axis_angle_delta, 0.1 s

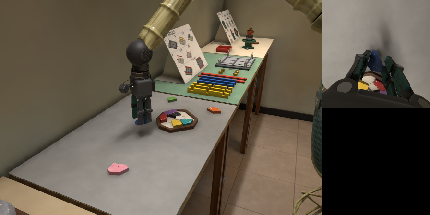R 735 -60 74, 1 0 -100, 72 -70 1, 41. Camera 356 755 517, 32 -85 -42, -94 -34 -1

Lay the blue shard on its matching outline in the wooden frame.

position: -2.0 -2.0 0.4; rotation: 0.02 0.02 1.00 19.0; gripper: 3.7
